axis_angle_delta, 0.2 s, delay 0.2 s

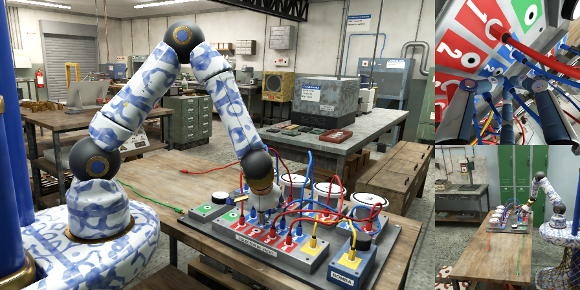R 451 -235 939, 61 19 -77, 74 23 64, 10, tips 0 -15 144, 10 6 145, -11 6 145. Base. Camera -281 -651 1363, 74 62 -26, 65 -76 3

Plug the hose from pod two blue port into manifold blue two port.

position: 0.0 0.0 -1.2; rotation: -0.19 -0.20 -0.96 0.1; gripper: 1.7; thumb: 0.0 0.6 -0.3; index: -3.1 -0.9 -2.2; middle: 3.1 -0.8 -2.2
base: 0.0 0.0 0.0
